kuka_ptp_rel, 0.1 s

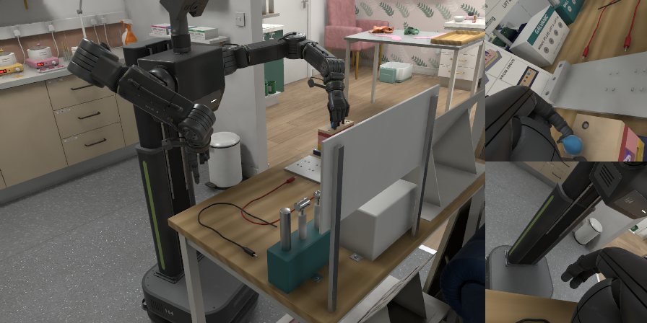R joints -25 124 4 105 149 -81 -129, 352 -351 994, 0 0 -100, -71 71 0, 64, tips 13 1 104, 20 77 105, 6 78 105, -8 34 55, -18 33 50. L joints 100 57 -105 101 104 -46 -16, 537 189 971, 0 -1 -100, -58 82 -1, 14, tips 13 -20 104, 13 -56 105, 6 -37 54, -8 -36 48, -18 -35 44. Torso joints 699. Base. Camera 1017 -1103 1495, -51 75 -43, 84 53 -6

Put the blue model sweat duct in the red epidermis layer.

R: GRIP(63.7)
L: GRIP(16.0)
L: SET_thumb({thumb_x -1.1, thumb_y -1.6, thumb_z 0.0})
L: SET_index({index_x -1.0, index_y -1.1, index_z -0.6})
L: SET_middle({middle_x -0.5, middle_y -0.4, middle_z 2.7})
L: SET_ring({ring_x 0.0, ring_y 0.5, ring_z 1.7})
L: SET_little({little_x -0.1, little_y 0.1, little_z 1.2})
